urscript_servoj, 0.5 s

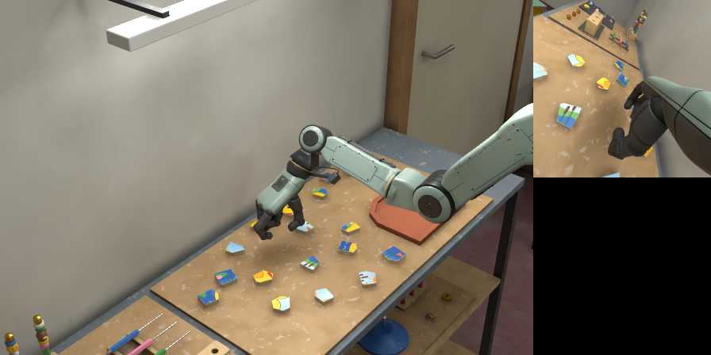R joints -4 30 72 34 -88 -65, 673 165 63, -1 -1 -100, 30 96 -1, 29, tips 22 23 129, 22 90 130, 8 53 89, -13 48 80. Torso joints 677. Base. Camera -359 1302 1227, 58 -61 -54, -74 -68 -2
servoj([-0.0751, 0.5272, 1.2523, 0.5904, -1.5295, -1.1415])
rq_move(191)
set_thumb([0.022, 0.023, 0.129])
set_index([0.022, 0.090, 0.130])
set_middle([0.008, 0.053, 0.089])
set_ring([-0.013, 0.048, 0.080])
set_torso([0.677])
set_base([0.000, 0.000, 0.0000])

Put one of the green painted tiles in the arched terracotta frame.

servoj([-0.2873, 0.6642, 0.9960, 0.5138, -1.2664, -0.9532])
rq_move(192)
set_thumb([0.022, 0.024, 0.128])
set_index([0.022, 0.089, 0.130])
set_middle([0.008, 0.052, 0.089])
set_ring([-0.013, 0.048, 0.079])
set_base([0.000, 0.000, 0.0001])
